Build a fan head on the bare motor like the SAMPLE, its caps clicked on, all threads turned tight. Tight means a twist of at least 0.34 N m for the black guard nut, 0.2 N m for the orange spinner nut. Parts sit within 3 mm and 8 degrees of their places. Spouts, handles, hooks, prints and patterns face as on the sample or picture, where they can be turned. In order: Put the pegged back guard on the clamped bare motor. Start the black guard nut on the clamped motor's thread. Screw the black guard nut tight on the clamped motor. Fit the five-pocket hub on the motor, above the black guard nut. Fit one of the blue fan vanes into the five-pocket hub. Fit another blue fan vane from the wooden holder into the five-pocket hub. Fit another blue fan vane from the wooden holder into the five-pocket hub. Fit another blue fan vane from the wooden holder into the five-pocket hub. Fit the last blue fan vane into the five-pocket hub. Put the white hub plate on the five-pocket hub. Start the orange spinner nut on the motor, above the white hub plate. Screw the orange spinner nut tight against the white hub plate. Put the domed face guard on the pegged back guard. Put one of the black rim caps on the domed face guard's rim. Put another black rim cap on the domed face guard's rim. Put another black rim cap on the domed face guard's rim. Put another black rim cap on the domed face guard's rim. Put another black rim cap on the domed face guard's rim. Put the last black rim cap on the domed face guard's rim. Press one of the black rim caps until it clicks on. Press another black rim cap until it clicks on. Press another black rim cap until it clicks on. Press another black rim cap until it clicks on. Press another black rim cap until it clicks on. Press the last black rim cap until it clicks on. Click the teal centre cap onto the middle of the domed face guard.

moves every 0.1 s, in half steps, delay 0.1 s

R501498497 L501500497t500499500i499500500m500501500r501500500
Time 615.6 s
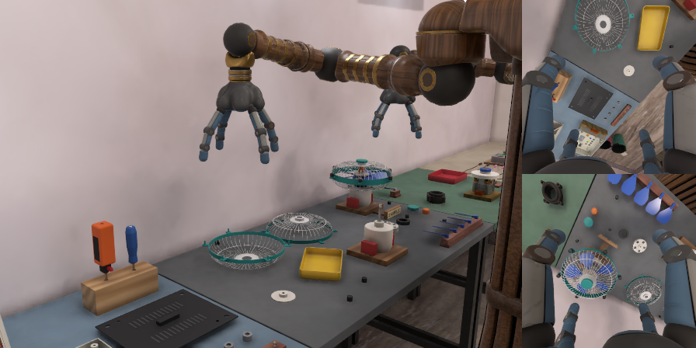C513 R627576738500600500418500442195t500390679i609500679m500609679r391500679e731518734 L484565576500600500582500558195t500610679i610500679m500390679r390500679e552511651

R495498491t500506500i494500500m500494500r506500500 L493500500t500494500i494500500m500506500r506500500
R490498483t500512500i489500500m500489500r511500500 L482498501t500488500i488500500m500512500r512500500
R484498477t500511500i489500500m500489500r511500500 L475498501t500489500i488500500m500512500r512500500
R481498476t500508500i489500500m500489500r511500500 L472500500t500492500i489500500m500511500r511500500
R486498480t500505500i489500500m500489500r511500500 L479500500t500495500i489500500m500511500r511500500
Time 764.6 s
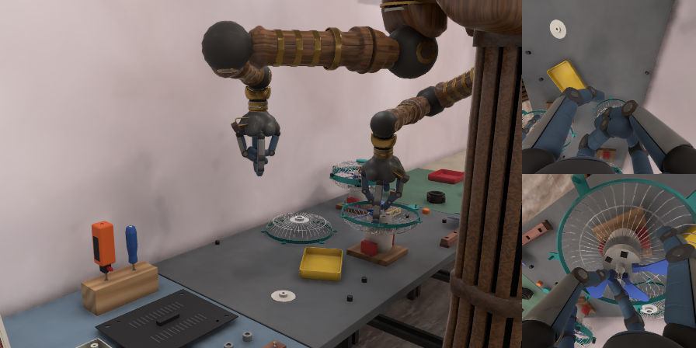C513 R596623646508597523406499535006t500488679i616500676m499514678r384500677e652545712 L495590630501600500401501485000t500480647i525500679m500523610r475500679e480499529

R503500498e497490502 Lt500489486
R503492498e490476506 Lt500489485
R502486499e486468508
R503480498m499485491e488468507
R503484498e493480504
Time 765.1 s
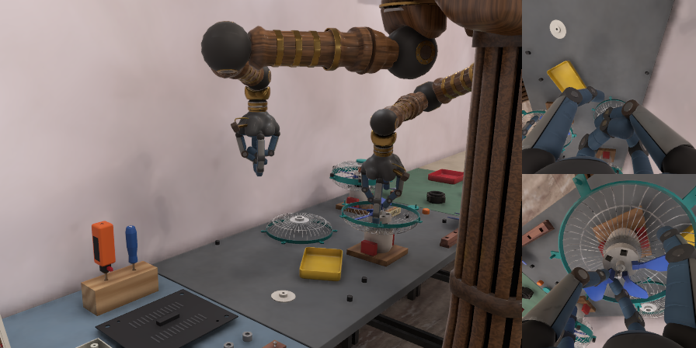C513 R595620645508597523406499535006t500488679i616500676m500514679r384500677e649539713 L495590630501600500401501484000t500480647i525500679m500523610r475500679e480499529

Re497492502 Lt500489485
Lt500489485
hold
L502498499
Lt500489486
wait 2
R503506498503496498500 Lt500489484
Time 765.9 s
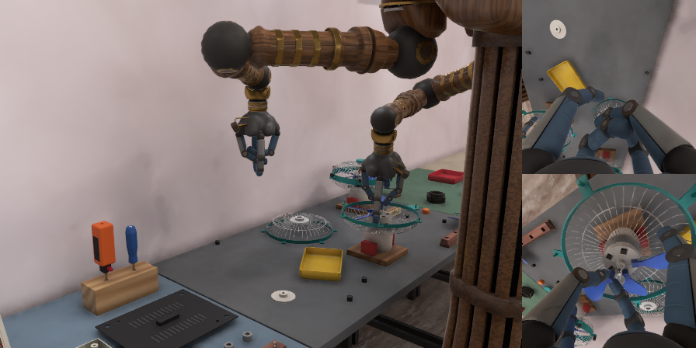C513 R595620645508597523406500535006t500488679i616500676m499514679r384500677e649538713 L495590630501600500401501485000t500480649i525500679m500524610r475500679e480499529

R503512498505494497500
R502516499 Lt500489485
R502514499 Lt500489485
R502508499
hold
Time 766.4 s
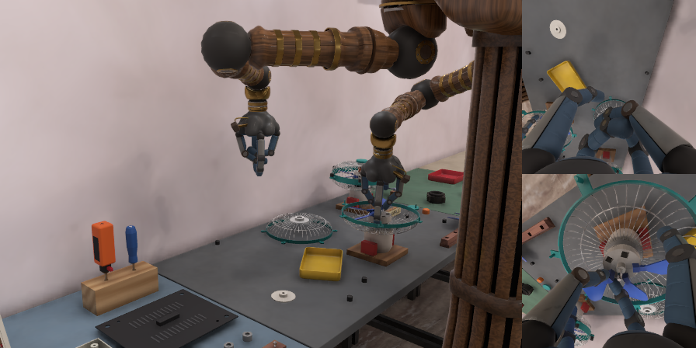C513 R595623645509596525405500532006t500488679i616500676m499514679r384500677e647539712 L495590630501600500401501485000t500480647i525500679m500523610r475500679e480499529

Lt500489485
Lt500489485
R503500498
R503504498500498500500
R503510501
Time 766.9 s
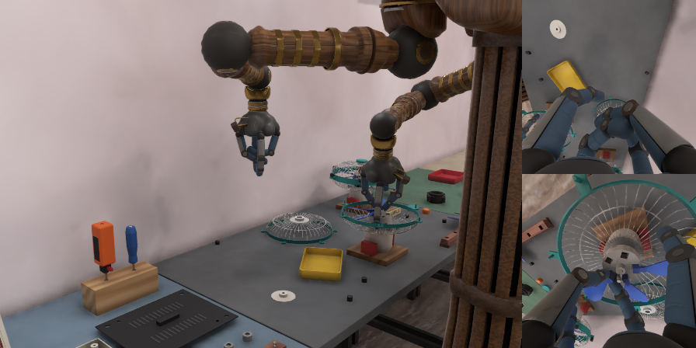C513 R596624645509596525405500532006t500488679i616500676m499514679r384500677e647540712 L495590630501600500401501485000t500480648i525500679m500523610r475500679e480499529

Lt500489485
hold
R503498498
hold
Rm499486492 Lt500489485
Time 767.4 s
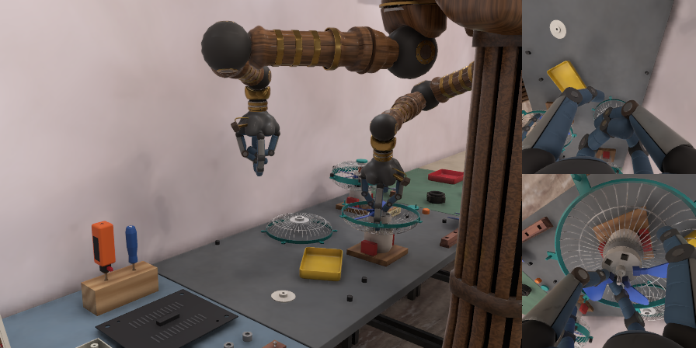C513 R595625645509596525405500532006t500488679i616500676m499514679r384500677e647540712 L495590630501600500401501485000t500480648i525500679m500523610r475500679e480499529

Rt500505497m499493496 Lt500489485
Rt500499500m501500500
Rm501501500
Rt500499500m500501500
Rt500498499m500502499 Lt500489485
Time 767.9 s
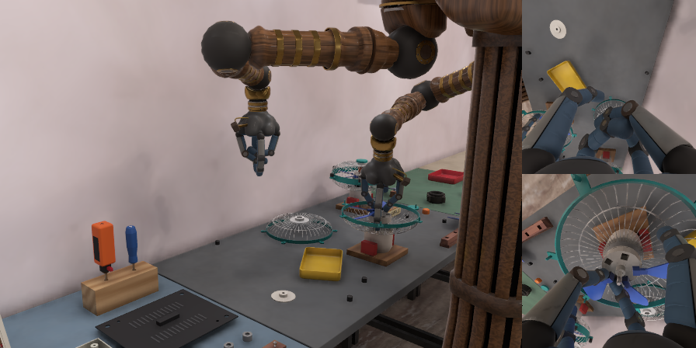C513 R596625645509596525405500532010t500486679i616500676m499516679r384500677e647540712 L495590630501600500401501485000t500480647i525500679m500523610r475500679e480499529

Rt500497499m500503499
Rt500493500i513500493m500505500r486500493
Rt500495500i521500489m501503500r483500491
Rr479500487 Lt500489485
Ri516500489r483500488
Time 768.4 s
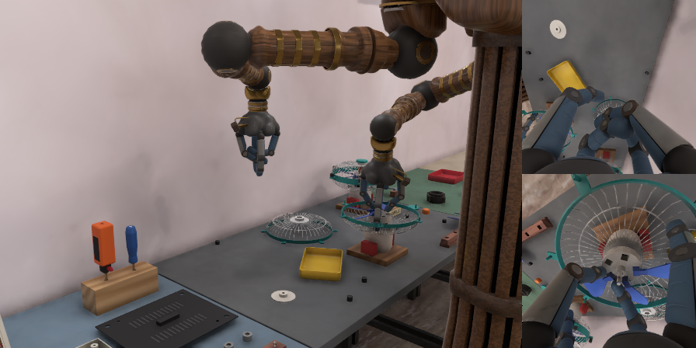C513 R596625645509596525405500532020t500480679i633500668m499520678r370500670e647540712 L495590630501600500401501485000t500480648i525500679m500523610r475500679e480499529

R503498501497500502500i506500495r490500492 Lt500489485
R501496502487502505500i508500493r494500495
R502494503481502507500i510500492r495500496
R503494505481504507500i511500490 Lt500489485
R504494502485502506500i511500490r497500497
